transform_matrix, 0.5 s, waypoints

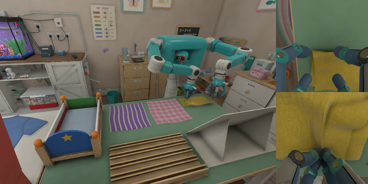R 373 -82 25, -1 0 -100, -71 -71 0, 1, tips 0 -9 124, 6 0 128, 0 6 128, -9 0 126. L 485 60 91, 11 -1 -99, 69 -72 8, 48, tips 0 31 123, 30 0 123, 0 -30 123, -31 0 123. Base. Camera 1100 -691 546, -84 23 -50, 25 97 3
right matrix: 0.708 -0.706 -0.008 0.373 -0.706 -0.708 0.003 -0.082 -0.008 0.004 -1.000 0.025; gripper: 0.001; thumb: 0.000 -0.009 0.124; index: 0.006 0.000 0.128; middle: 0.000 0.006 0.128; ring: -0.009 0.000 0.126
left matrix: 0.712 0.694 0.106 0.485 0.699 -0.716 -0.006 0.060 0.072 0.078 -0.994 0.091; gripper: 0.048; thumb: 0.000 0.031 0.123; index: 0.030 0.000 0.123; middle: 0.000 -0.030 0.123; ring: -0.031 0.000 0.123
base: 0.000 0.000 0.000

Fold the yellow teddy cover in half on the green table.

right matrix: 0.703 -0.711 -0.009 0.373 -0.711 -0.703 0.003 -0.083 -0.009 0.005 -1.000 0.019; gripper: 0.000; thumb: 0.000 0.008 0.114; index: -0.022 0.000 0.110; middle: 0.000 -0.023 0.110; ring: 0.016 0.000 0.109
left gripper: 0.047; index: 0.031 0.000 0.122
